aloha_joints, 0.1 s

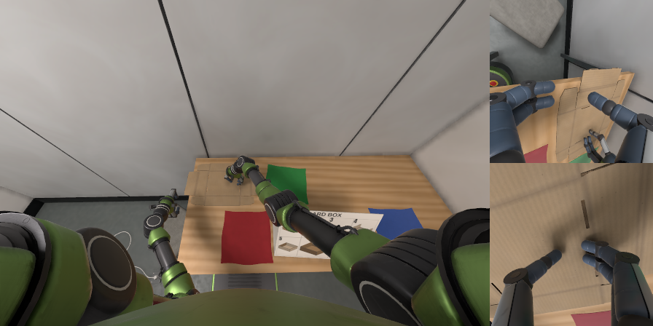R joints -23 32 39 42 -53 103, 589 63 18, 1 0 -100, -18 -98 0, 30, tips 0 -23 144, 12 23 145, -12 24 145. L joints 39 -21 105 62 -41 108, 428 368 85, 46 0 -89, 89 0 46, 44, tips 0 31 129, 12 -30 131, -12 -30 130. Torso joints 729. Base. Camera 101 0 944, 56 0 -83, -1 -100 0
[0.675, -0.372, 1.828, 1.085, -0.707, 1.877, 0.35, 0.000, 0.031, 0.129, 0.012, -0.030, 0.131, -0.012, -0.030, 0.130, -0.406, 0.553, 0.674, 0.732, -0.930, 1.790, 0.23, 0.000, -0.023, 0.144, 0.012, 0.023, 0.145, -0.012, 0.024, 0.145, 0.729, 0.000, 0.000, 0.000]

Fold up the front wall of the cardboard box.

[0.675, -0.368, 1.819, 1.089, -0.705, 1.872, 0.35, 0.000, 0.031, 0.129, 0.012, -0.030, 0.131, -0.012, -0.030, 0.130, -0.406, 0.514, 0.777, 0.701, -0.986, 1.839, 0.25, 0.000, -0.024, 0.145, 0.012, 0.025, 0.146, -0.012, 0.025, 0.146, 0.709, 0.000, 0.000, 0.000]
